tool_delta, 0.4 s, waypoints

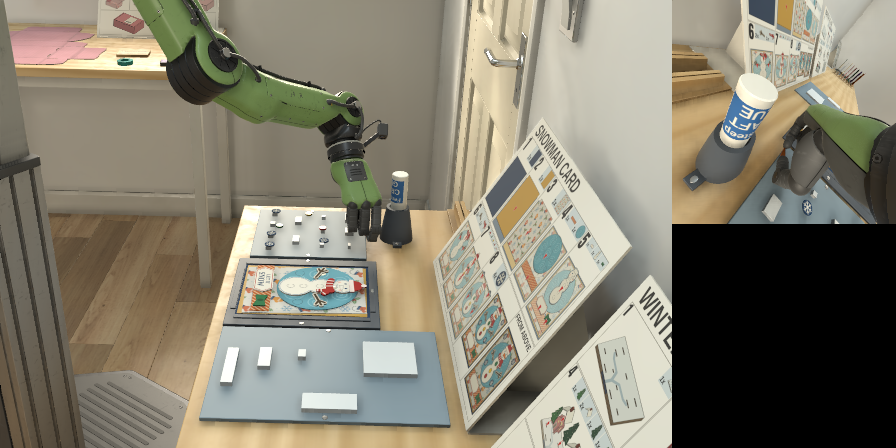R 64 627 1196, 3 100 -5, 27 -6 -96, 6, tips 18 32 106, 19 62 108, 6 44 68, -10 42 60. Base. Camera 645, 1 45 89, 100 -2 0

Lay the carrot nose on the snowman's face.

R500500500500500500498t500501499i500498499m500500499r500500500 B500500483
